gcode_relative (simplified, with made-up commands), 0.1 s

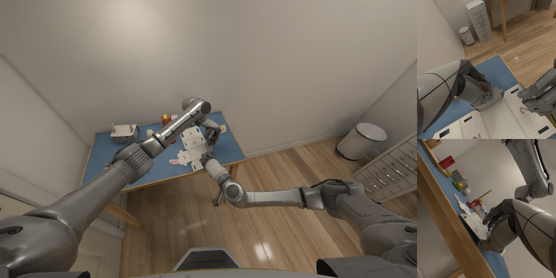R 547 -16 37, 69 12 -71, 53 58 61, 39, tips 14 23 134, 25 79 136, 6 79 135, -11 79 131. L 655 -39 70, -27 11 -96, -23 96 18, 0, tips 17 -42 134, 25 -56 135, 7 -54 135, -11 -52 131. Base. Head -2 48. Camera 135 -5 694, 66 -3 -75, -4 -100 0

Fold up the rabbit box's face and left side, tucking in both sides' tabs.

T1 G91 G1 X1.1 Y1.3 Z-1.3
T2 G91 G1 X-0.7 Y4.2 Z6.1 A-3.1 B-0.8 C0.0 S0.3
